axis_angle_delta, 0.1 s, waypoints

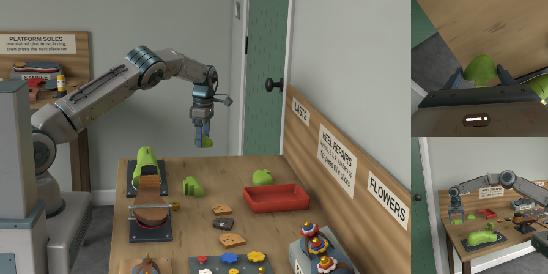R 583 -432 85, 0 0 -100, -96 27 1, 79. Base. Camera -1253 -422 709, 95 -1 -32, -1 -100 2

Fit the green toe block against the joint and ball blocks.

position: -6.4 5.1 3.5; rotation: -0.02 -0.03 -1.00 19.8; gripper: 6.6
base: 0.0 0.0 0.0
